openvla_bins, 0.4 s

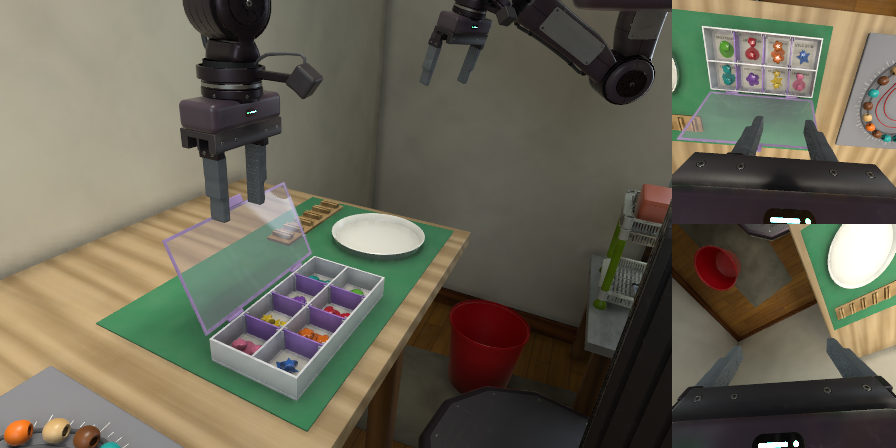R 225 -302 907, -21 79 58, -79 21 -58, 110. L -114 -26 516, -4 90 43, -48 36 -80, 53. Camera 1169, 3 -91 -42

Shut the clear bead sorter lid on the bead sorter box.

127 128 128 128 128 128 255 109 105 174 128 128 128 122
